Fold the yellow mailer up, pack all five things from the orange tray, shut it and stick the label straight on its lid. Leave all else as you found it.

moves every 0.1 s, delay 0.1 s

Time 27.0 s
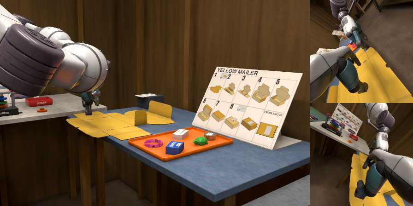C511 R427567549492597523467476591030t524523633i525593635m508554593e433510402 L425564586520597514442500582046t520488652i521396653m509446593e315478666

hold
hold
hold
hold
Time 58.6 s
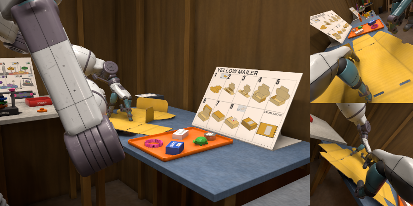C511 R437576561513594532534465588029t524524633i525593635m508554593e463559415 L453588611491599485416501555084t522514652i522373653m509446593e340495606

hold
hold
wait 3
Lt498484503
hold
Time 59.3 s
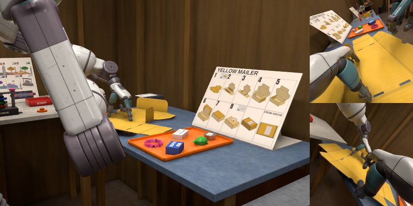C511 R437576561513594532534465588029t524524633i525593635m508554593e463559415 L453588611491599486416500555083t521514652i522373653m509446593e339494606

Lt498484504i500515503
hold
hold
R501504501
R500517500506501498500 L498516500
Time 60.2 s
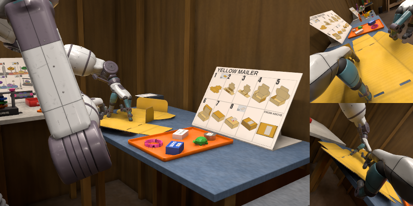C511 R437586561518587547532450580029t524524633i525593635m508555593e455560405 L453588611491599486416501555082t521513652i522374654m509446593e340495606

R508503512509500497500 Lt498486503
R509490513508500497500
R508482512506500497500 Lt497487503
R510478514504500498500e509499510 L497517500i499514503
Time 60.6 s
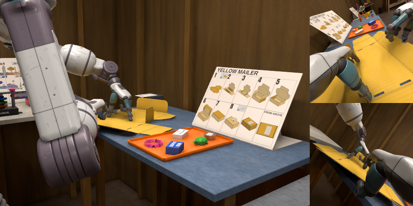C511 R440584565522580555530440575029t524524633i525593635m508555593e452561404 L453588611491599486416501555082t522513652i522374654m509446593e340495606

R511481516
R513484519
R514489521 Lt498488503
R517493525499500501500
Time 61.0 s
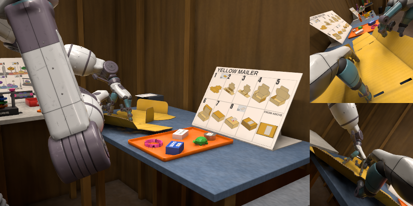C511 R444575573523579557529438573030t525523633i525593635m508555593e457561412 L453588611491599485416501555082t521513652i521374654m509446593e340495606

R518498527498500501500
R519505528496500501500t499501500e518498528 Lt499489503
R519511528495500502500e518497528
R518517526494500503500t498502499e516497527
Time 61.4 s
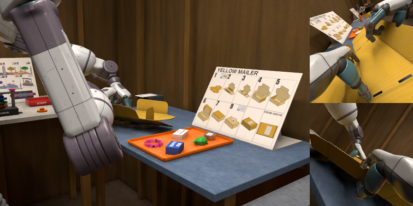C511 R451576583521581554530442576031t525523634i525593635m508555593e463560423 L454587611492599485416501555082t520512652i521374654m509446593e340495606

R514520522493500503500 Lt500490503i501514503
R509515514494500502500
hold
Lt500490502
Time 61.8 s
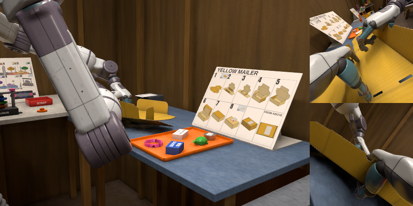C511 R454581587519585549531448579030t524523633i525593635m508555593e466560429 L454587611492599485416501555082t520513652i521375654m509446593e340495606

Lt500491502
Lt501490502i502513503
Rt499502499 Lt501490503
hold
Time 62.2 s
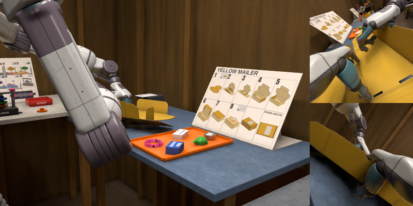C511 R454581587519585549531448579030t524523633i525593635m508555593e466560429 L454587611492599485416501555083t521514652i521375654m509446593e340495606

hold
R493506490501500500500 L496518498
R483510474502500499500 L496517498
R475514463t499502499e480503460 L496516498t501491502
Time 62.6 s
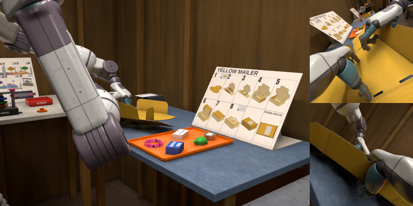C511 R451583582520584550531446578029t524525633i525593635m508555593e462561422 L454588611492598485416501555082t522513652i522375654m509446593e339495606

R473512460e482500461 Lt500492502
R472511460498500501500e484498463
R472508463496500502500t500499500e488497469 L497512499
R478500472493500503500 L497502499
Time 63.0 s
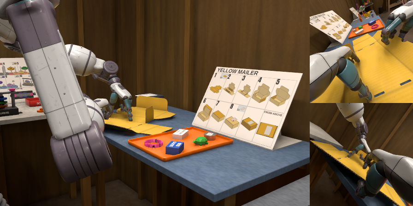C511 R439586565519585549531447579028t523526632i525593635m508555593e456560407 L453588611491599486416501555082t522513652i522375654m509446593e339495606

R485493483492500503500t501498501 L497492498500499501500t500493502
R492494492494500502500 L496491496501492502500
L495494492501485502500t500504499i500493499e481484506
L493499489502483503500t500507498i499486497
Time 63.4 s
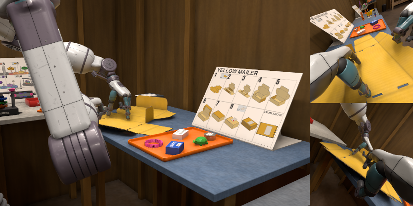C511 R435584560517589543533454583029t524524633i525593635m508555593e456560406 L452585610490599486412498548069t522506654i523387657m509446593e336492608

L493500489502482503500t500507498i499485497
L493501488501482502500
R500502500 L493502489501483502500
L496507494501489501500
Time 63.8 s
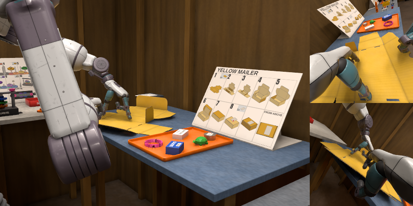C511 R435584560517589542533454583029t524524633i525593635m508555593e456559406 L449584605490598486402493520084t522513652i522372653m509446593e327483611

L498515497e501503500
L500518499e504508498
L501514500e503507498
L499515499i499497499
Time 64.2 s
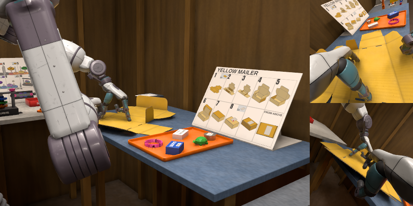C511 R434584560517589542533454583029t524524633i525593635m508555593e456560406 L449587604492599486402494516083t522513652i523373654m509446593e327484611

L498517499
Li499496499
hold
Li499497499
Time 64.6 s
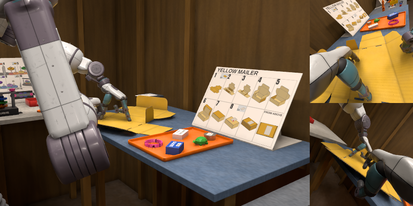C511 R434584559517589542532455583029t524524633i525593635m508555593e456559406 L449588604496599485401498516084t522513652i522372653m509446593e325486610

hold
hold
Li499496498
Li498496498
R503501502 L501514499
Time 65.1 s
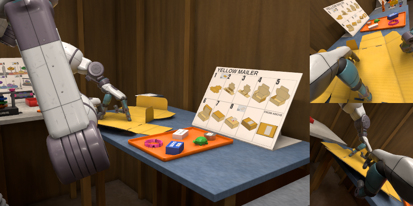C511 R434585559517589542533455583029t524524633i525593635m508555593e456560406 L449588604496599485401499517085t522514652i522371653m509446593e324486610

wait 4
Li499496498
hold
Lt499500500
Li499498499
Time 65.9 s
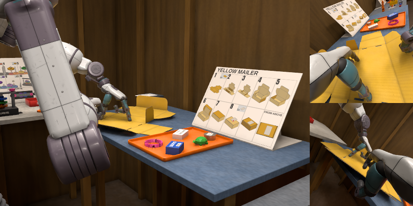C511 R434584559517589542533454583029t524524633i525593635m508555593e456559406 L449588604496599485401499517085t522514652i522371652m509446593e325486610

Li499500500
Li499502501
Lt500499500i500505502
Li500507502
Li500508502
Li500509502
Lt500498500i500510503
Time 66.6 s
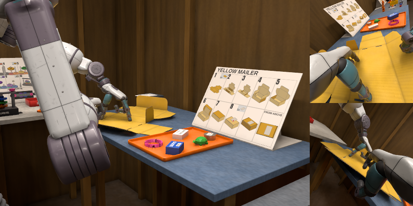C511 R434584559517589542533455583029t524524633i525593635m508555593e456559406 L450588604497599485401499517084t521514651i522373653m509446593e325486610

Li500512503
Li500513503
Li500514503
Lt500499500i500514503
Lt500496500
Lt500496501
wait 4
